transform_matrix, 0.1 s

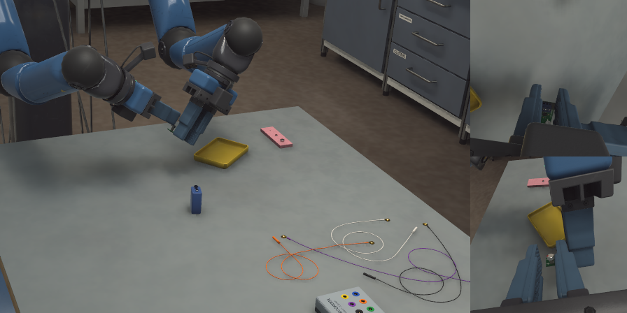R 566 18 124, -6 82 -57, 100 8 0, 19. L 602 39 90, 4 -57 -82, 6 -82 57, 19. Camera 1808 -675 741, -74 51 -44, 54 84 6
right matrix: -0.049 0.997 -0.064 0.566 0.572 0.080 0.816 0.018 0.818 0.004 -0.575 0.124; gripper: 0.019
left matrix: 0.997 0.059 0.045 0.602 0.074 -0.819 -0.569 0.039 0.003 0.571 -0.821 0.090; gripper: 0.019

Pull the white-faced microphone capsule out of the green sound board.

right matrix: -0.050 0.997 -0.062 0.565 0.572 0.080 0.816 0.027 0.819 0.005 -0.574 0.114
left gripper: 0.011
